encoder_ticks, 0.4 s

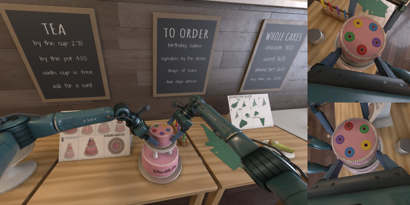R joints 73 5 -48 48 -94 96 -74, 565 15 211, -22 58 -79, 93 36 1, 98. L joints 88 49 -90 104 -88 51 -5, 522 103 210, 32 -53 -78, -86 -52 1, 98. Torso joints 391. Base. Camera 120 17 575, 90 17 -40, 19 -98 0
2877,2103,1504,2591,981,3142,1212,98,3053,2604,1023,3233,1045,2625,1994,98,391,0,0,2048

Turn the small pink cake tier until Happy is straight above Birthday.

2885,2102,1507,2599,987,3147,1224,96,3064,2600,1029,3233,1050,2636,2000,96,391,0,0,2048
